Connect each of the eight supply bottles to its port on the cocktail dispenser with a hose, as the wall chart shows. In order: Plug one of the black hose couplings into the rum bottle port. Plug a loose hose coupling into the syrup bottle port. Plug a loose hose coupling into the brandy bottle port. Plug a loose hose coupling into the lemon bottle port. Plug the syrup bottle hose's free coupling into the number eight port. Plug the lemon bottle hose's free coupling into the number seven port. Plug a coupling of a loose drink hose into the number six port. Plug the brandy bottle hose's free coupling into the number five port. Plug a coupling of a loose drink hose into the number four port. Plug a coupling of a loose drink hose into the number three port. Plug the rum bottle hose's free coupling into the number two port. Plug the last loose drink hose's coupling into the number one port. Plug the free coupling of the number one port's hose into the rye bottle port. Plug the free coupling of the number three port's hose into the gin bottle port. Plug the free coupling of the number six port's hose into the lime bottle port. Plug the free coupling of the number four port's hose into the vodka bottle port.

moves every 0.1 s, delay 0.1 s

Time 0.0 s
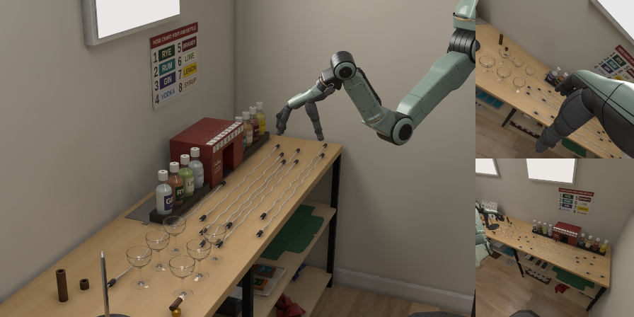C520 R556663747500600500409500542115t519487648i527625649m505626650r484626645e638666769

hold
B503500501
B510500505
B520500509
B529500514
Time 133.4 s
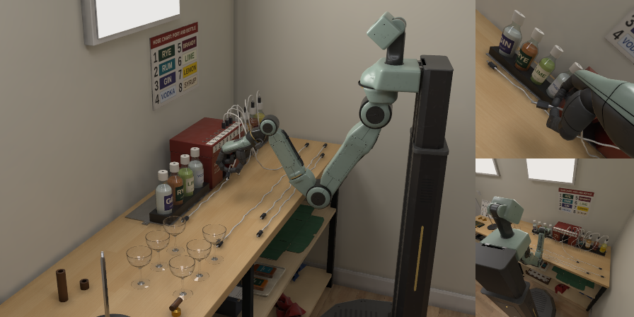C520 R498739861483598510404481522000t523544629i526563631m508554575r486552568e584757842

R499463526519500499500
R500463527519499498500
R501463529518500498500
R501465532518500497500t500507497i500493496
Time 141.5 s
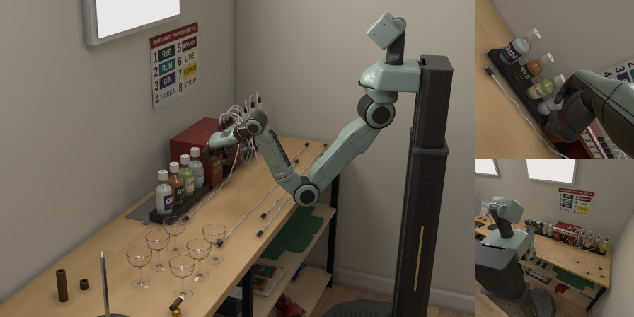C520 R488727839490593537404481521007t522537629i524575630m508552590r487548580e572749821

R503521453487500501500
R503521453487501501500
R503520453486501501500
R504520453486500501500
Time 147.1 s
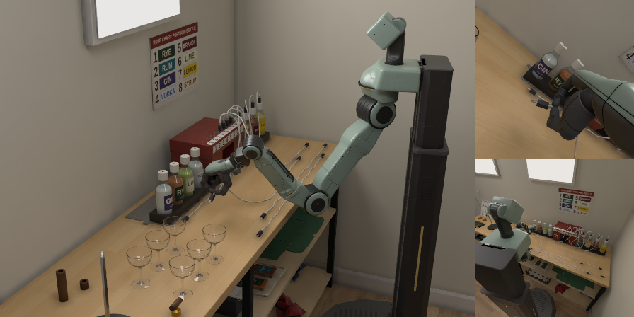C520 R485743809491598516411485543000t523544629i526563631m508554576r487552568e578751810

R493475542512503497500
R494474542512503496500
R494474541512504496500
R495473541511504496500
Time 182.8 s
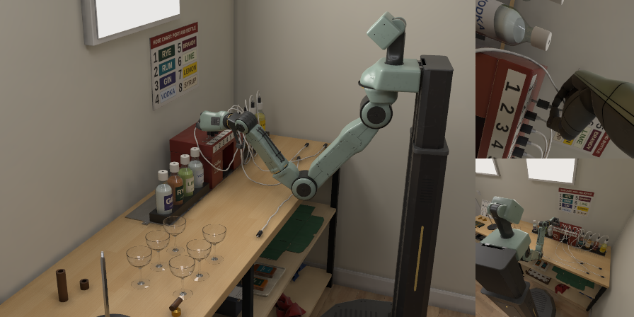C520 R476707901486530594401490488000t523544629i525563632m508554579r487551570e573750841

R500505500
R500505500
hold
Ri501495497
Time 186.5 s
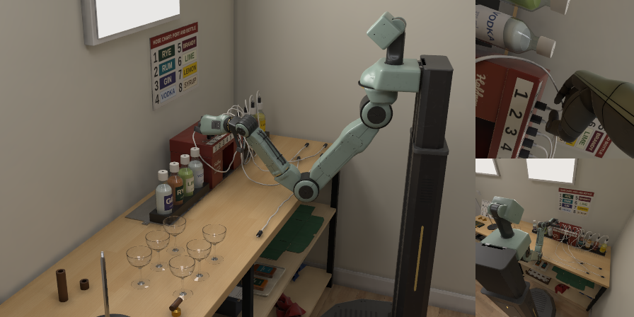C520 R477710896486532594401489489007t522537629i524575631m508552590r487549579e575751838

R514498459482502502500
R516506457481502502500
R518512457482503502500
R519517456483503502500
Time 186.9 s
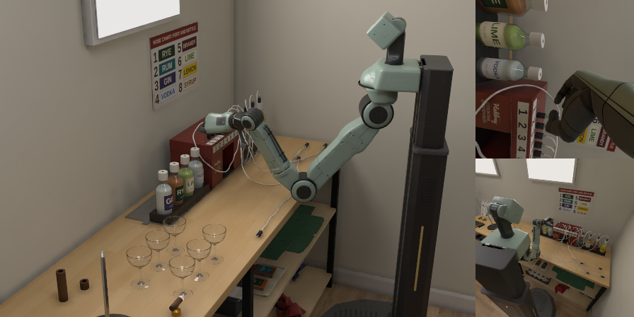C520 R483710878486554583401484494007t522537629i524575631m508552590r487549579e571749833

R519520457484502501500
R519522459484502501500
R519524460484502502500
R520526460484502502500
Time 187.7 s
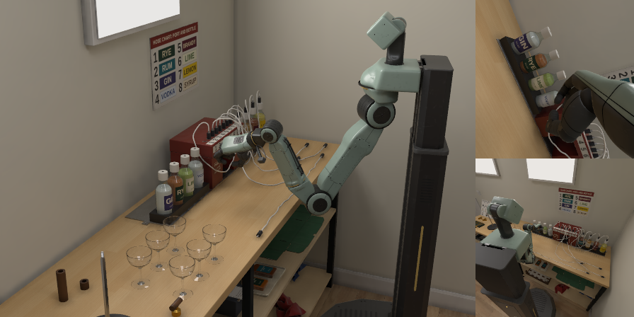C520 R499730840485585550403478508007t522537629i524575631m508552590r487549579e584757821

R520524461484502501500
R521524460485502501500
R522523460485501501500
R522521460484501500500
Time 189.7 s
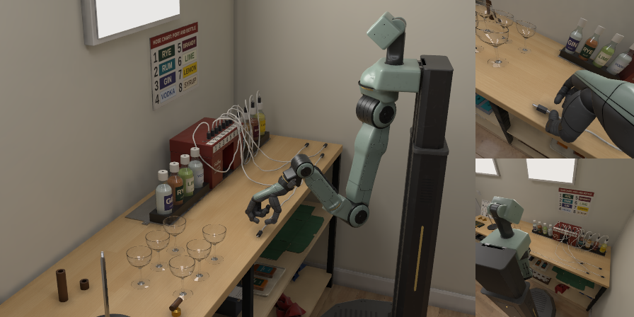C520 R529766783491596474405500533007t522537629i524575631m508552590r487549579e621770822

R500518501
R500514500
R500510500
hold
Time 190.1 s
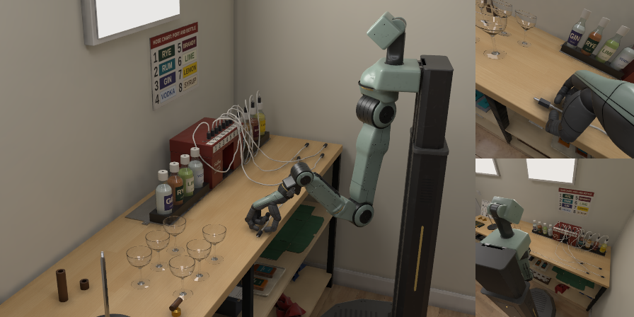C520 R529773784491596475406500533007t522537629i524575631m508552590r487549579e624771824

R500502500
R500502500i500498500
Rt500504500i501495500
hold
Ri501495500
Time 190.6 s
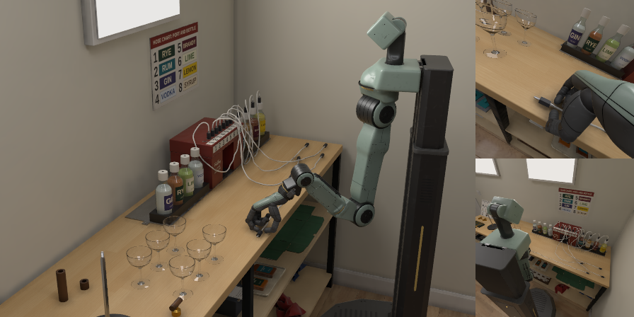C520 R529773784491596474406500534005t523538628i524573631m508552590r487549579e625771824

Ri500495500
Rt499502501i500495500
Rt499503501i500495500
Rt499503501i500496500
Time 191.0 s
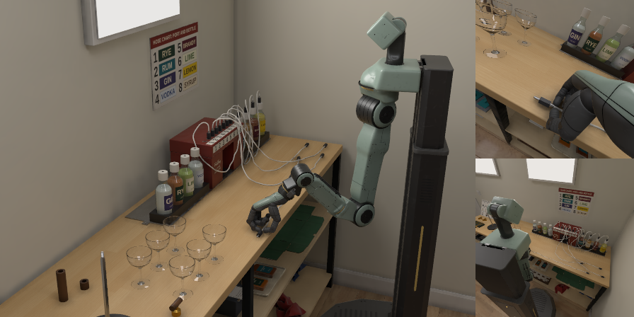C520 R529773784490596474406500534000t523542628i525567631m508552590r487549579e625771824

Rt499504501i500498500
Ri500501500
Rt499500500i500499499
Rt500502499i501495498m500500499r500500499
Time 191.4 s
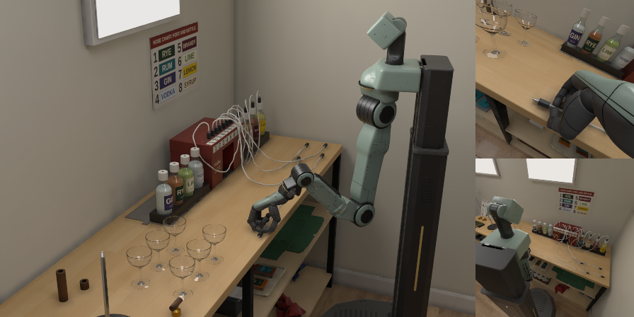C520 R529773784490596474406499534000t522544629i525566631m508552590r487549579e625771824

Rt500505497i501492496m500499496r500500496
Rt501507497i502491496
Rm500500496r500500496
Rm500500496r500500497
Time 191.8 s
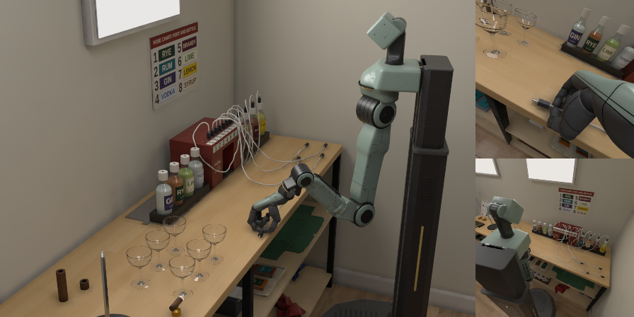C520 R529773784490596475406500534000t523544628i525563630m508551587r487549576e625771824

Rm500500496r500500497
Rt500507497m500500496r500501497
Rm500500496r500501497
R499500500501500500500m500500496r500501497
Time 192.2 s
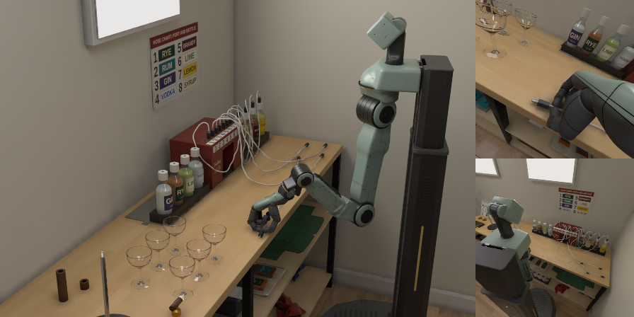C520 R529773784490596475406500534000t523544628i526563631m508551582r487549572e625771824

R496493502505501500500m500500497r500501497
R492485505510502499500t500506498i500494497m500501497
R484480514515502499500r500501498
R475478524517502499500t500505498i501495497m500502498r500501498
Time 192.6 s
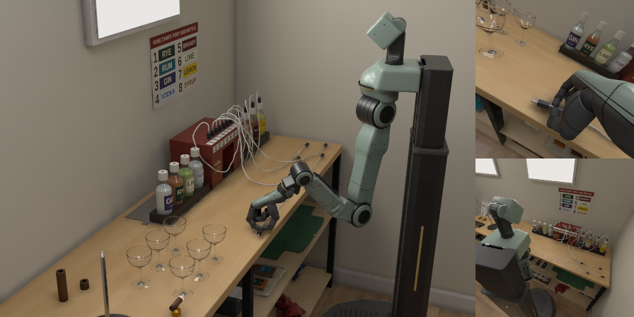C520 R527770785490598482406497535000t523544628i526563631m508552578r487550569e621770821

R471478531517502499500t500506498i501494497
R470480535517503499500t500507497i501493496
R470481538516503499500
R471481539515503499500t501508496i502492495
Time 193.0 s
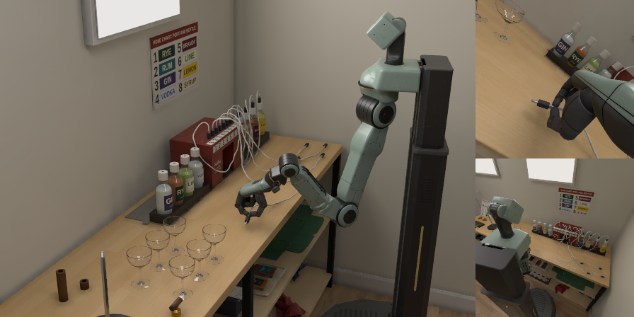C520 R516761799492599507407490537000t523544629i525563631m508554576r487551567e606766815

R473480539515503498500
R474478539515503497500
R475476539515503497500
R477474538514504497500
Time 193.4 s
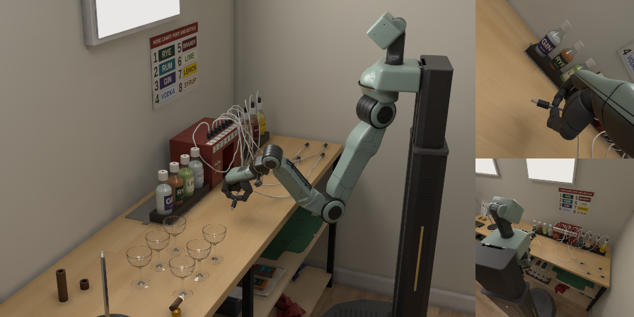C520 R502751819498595532409485538000t523545628i526563631m508554576r487551567e589759814

R478471537513504496500
R478469536513504495500
R478467534513504494500
R479465533513504493500
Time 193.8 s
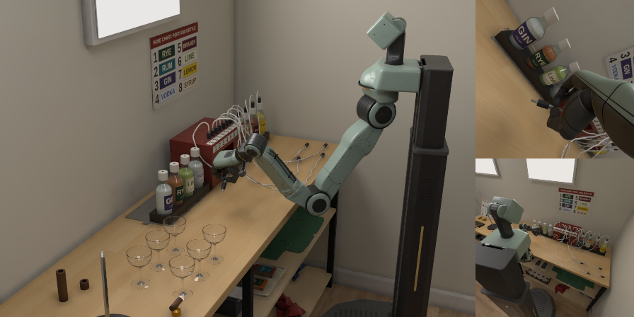C520 R494739834506588547410485540000t523545628i526563631m508554576r487551567e578753814

R480464533512505493500
R481464533511505493500
R482464533511504492500
R482465534511505492500
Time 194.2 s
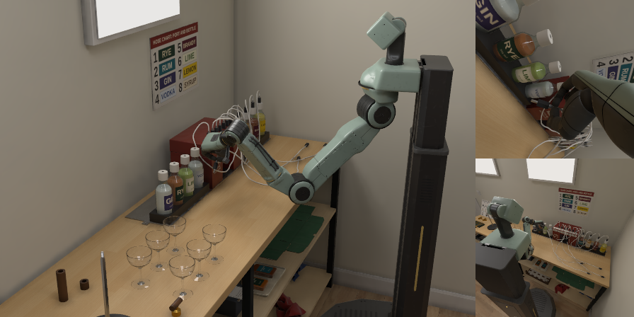C520 R486723850520577560411488545000t523545628i526563631m508554576r487551567e563741816

R483467536511505491500
R484470539512505490500
R485475541512505489500
R487480542512505488500
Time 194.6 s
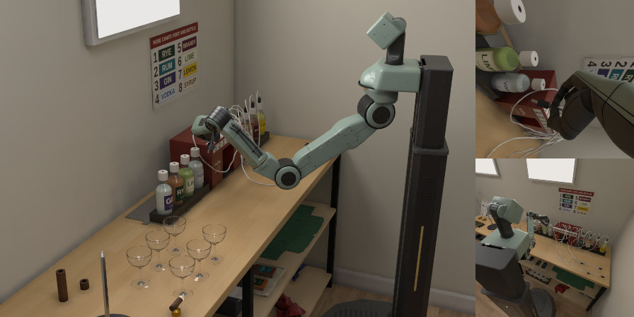C520 R480708866536562570414493550000t523545628i526563631m508554576r487551567e551727820

R490488541512505488500
R492496538512505489500
R493503532512504490500
R494509525511504491500
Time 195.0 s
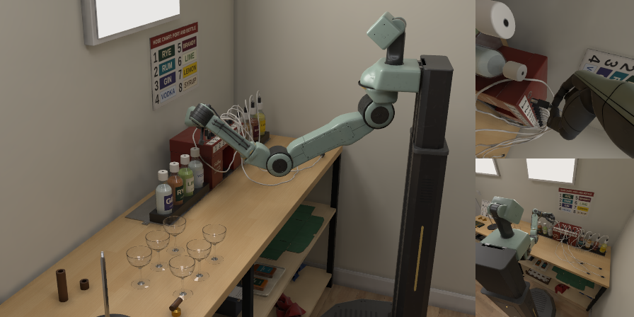C520 R476701884552541575418500558000t523545628i526563631m508554576r487551567e545718827

R495512516509503493500
R495511509508502495500
R497507504505501497500t500506497i500493496
Rt500504498i500495497
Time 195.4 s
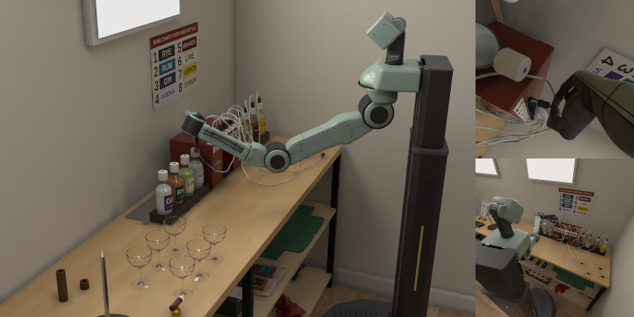C520 R474705892561524576422501562000t523545628i526563631m508554576r487551567e544716830

Rt500503499i500496498r500500501
Rm500500501r500500502
Rm500500502
hold
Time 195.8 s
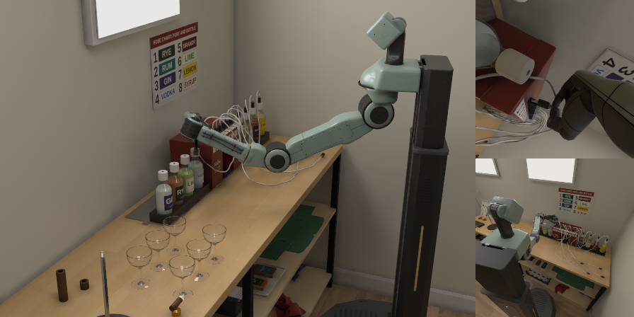C520 R474705893561522576422500562000t523544629i525563631m508554576r487551568e544716830

Rm500500502r500499501
R500500499500500504500
R501501498500500507500
R501502498500500508500
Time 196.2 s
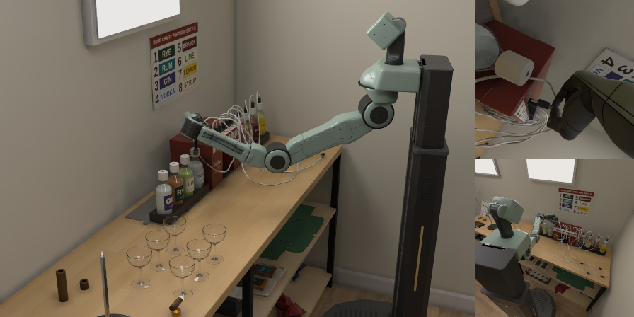C520 R474706892560525576422497562000t523544629i525563631m508554578r487550569e544716830

R501503499501500507500
R500502500501500504500r500500501
R500501500
hold
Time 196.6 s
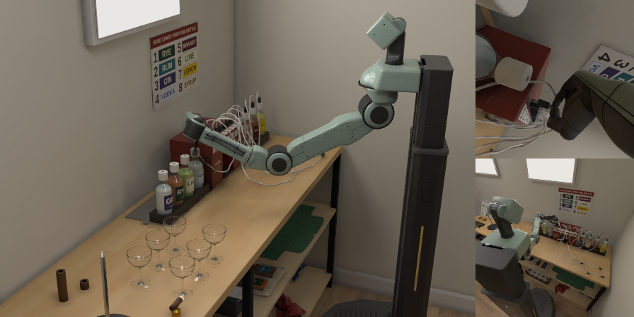C520 R474707892558529576422490562000t523544629i525563631m508554578r487550570e546719830

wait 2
R500503500
R500506500500500501500
R500507500
R500505500
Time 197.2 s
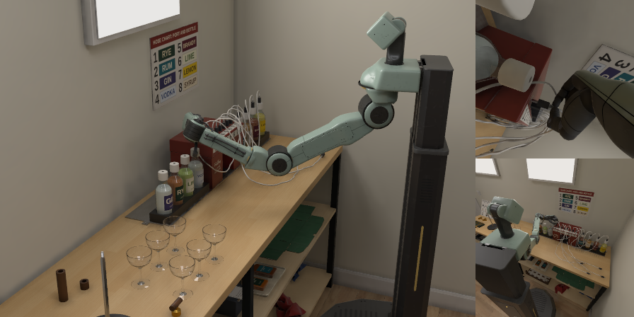C520 R474708892557529576422490562000t522544629i525564631m508554578r487550570e546720829

R500505500t500504498i501495497r500500499
Rt501505498i501494497m500500499r500501498
Rt501506497i501493496m500500498
hold
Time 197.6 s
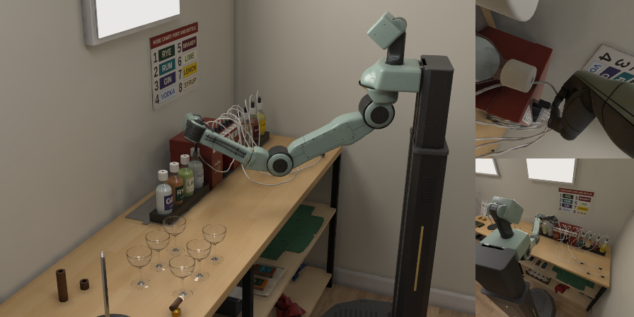C520 R474708892557529576422489562000t521544629i525564631m508554578r487551569e546720829

Rt502507497i502492496r500500499
Ri502492495
hold
R499501501
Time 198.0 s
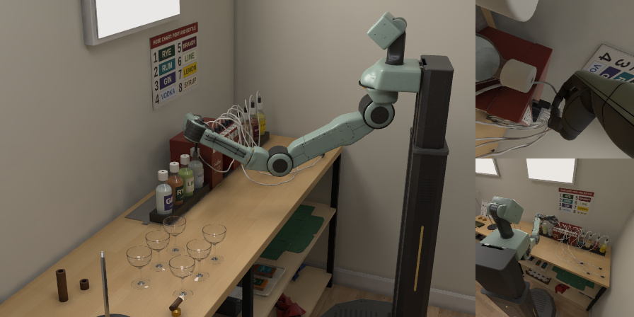C520 R474708892557530576422489562000t522545628i526564631m508554576r487551568e546720829

R499497501m500500499
R500497502t501507497
R500498502t501506497i501493496
R501501502t501504499i500495498m500500501
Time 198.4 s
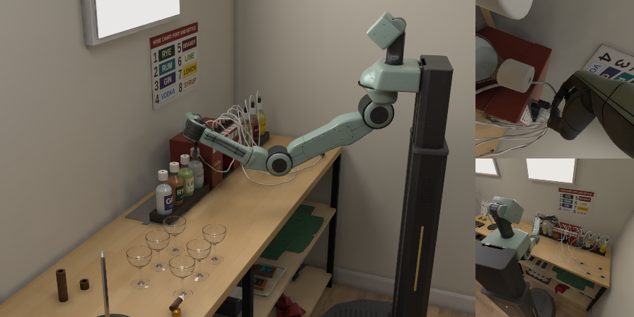C520 R474708892557529576422490562000t522545628i526563631m508554576r487551568e546720830

R500504501t501503499i500496498m500500502r500500501
R500506500r500500502
R500506499t501504498m500500502
Ri501495497
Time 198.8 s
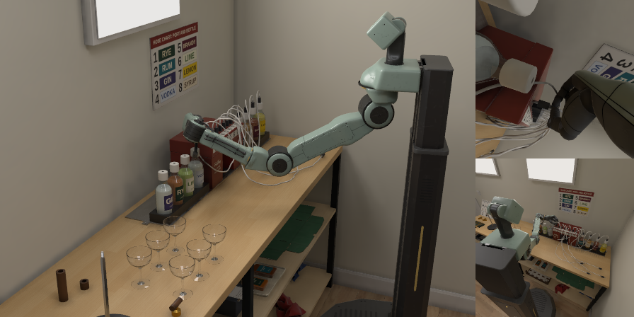C520 R474709893557529576422490562000t522544629i525563631m508554577r487551569e546720830

R500503500
Rr500499501
Rm500499501
Rm500499502r500499502
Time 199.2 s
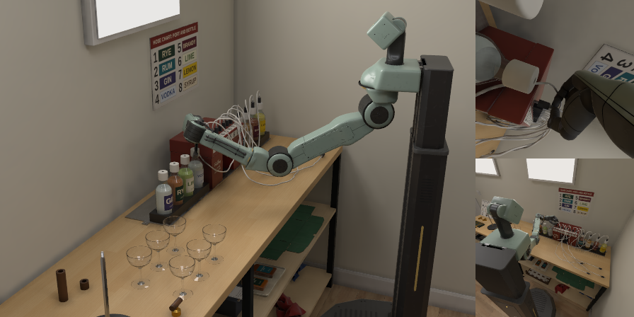C520 R474709893557529576422489562000t522544629i525563631m508554578r487551570e547720830

Rm500499502
Rm500500502r500500502
R500506498
R499510497m500500501
R499513498
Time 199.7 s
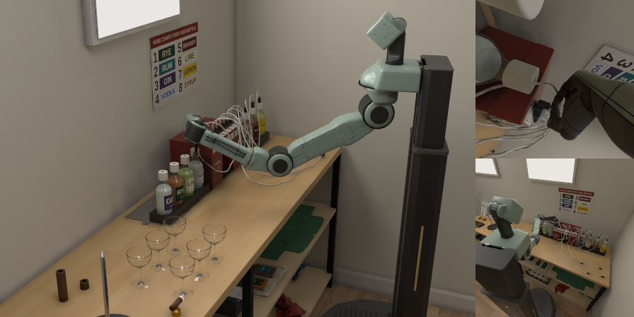C520 R474710892557530576423489562000t522544629i525563631m508553581r487550572e547721830

R500515499
R500517500
R499518501
R499516501t502506498i501493497m500500499r500500499
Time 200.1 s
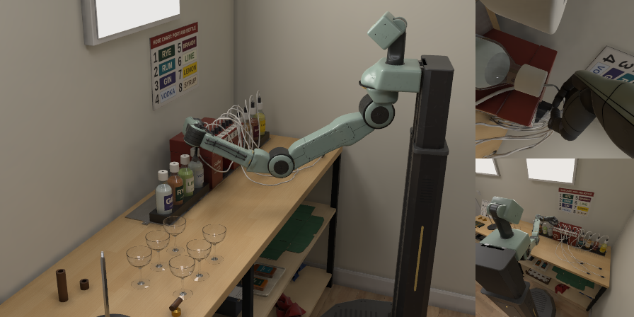C520 R474713892557530577423489562000t520544629i525564631m508553581r487550573e547722829

R500516501
Rt502507497i501492496m500501498r500500498
hold
Rt503508496i502490495m500501497r500501497
hold
